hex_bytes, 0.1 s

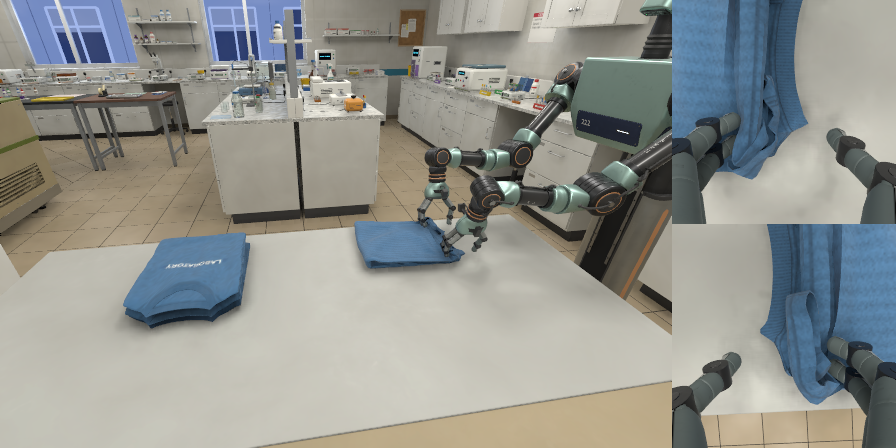R 366 582 1069, 4 96 -28, -99 0 -14, 80, tips 0 -49 146, 12 48 147, -12 48 147. L 392 580 880, -4 96 28, 99 0 13, 80, tips 0 49 146, 12 -48 147, -12 -48 147. Base. Camera 1412, -1 48 88, 100 1 0

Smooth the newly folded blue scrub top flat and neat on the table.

7FC8008108008228005D38008008008008008008008008007F48008198018138005C9800800800800800800800800800800800800
